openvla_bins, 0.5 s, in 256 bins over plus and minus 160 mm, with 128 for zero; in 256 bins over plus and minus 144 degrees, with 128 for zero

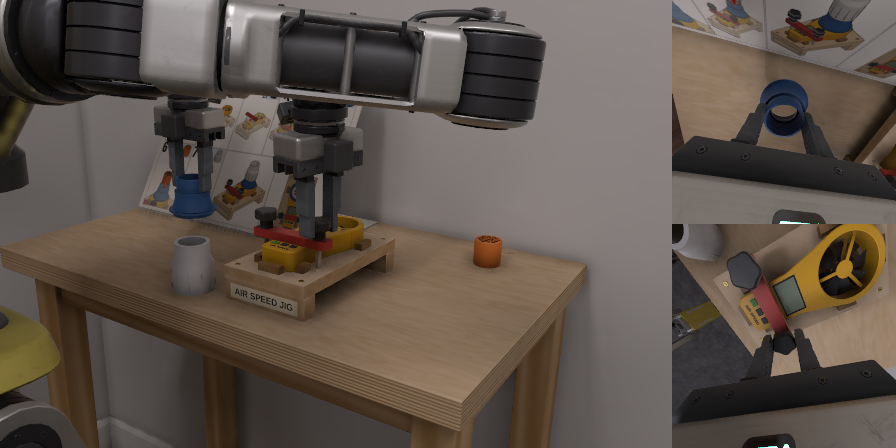R -22 1 878, -1 95 30, 71 -20 67, 30. L -236 -70 1120, -2 95 30, 84 18 -52, 49. Base. Camera 369, 1 -95 -30

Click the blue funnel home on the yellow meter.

128 128 128 127 180 144 0 128 128 128 128 128 128 90 128 128 128
